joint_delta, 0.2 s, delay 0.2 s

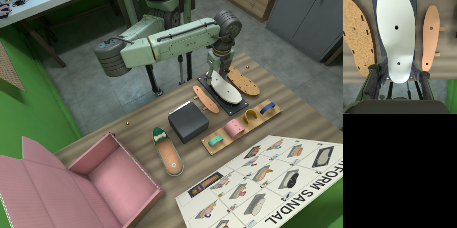R joints 43 103 -76 136 109 -90 82, 507 147 856, -1 0 -100, 22 -98 0, 57. Torso joints 581. Base. Camera 945 -100 1441, -48 2 -88, 24 96 -11

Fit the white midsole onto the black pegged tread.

R495498490505487504503491 B500500500
